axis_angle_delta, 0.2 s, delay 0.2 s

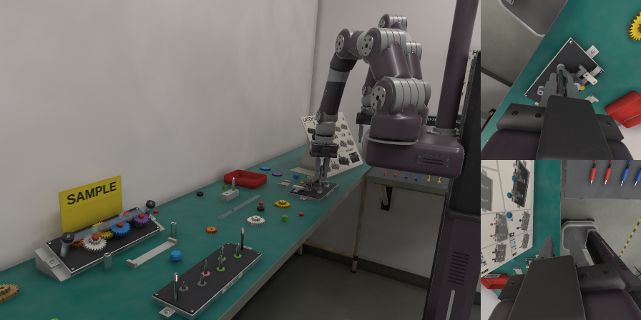R 238 -452 177, 0 0 -100, -98 -18 0, 31. L 318 -86 86, 0 1 -100, 88 48 0, 19. Base. Camera -48 1174 450, 48 -84 -24, -86 -51 4

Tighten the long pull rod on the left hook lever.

left position: 0.0 0.0 0.0; rotation: -0.82 -0.49 0.29 0.5; gripper: 0.0
base: 0.0 0.0 0.0
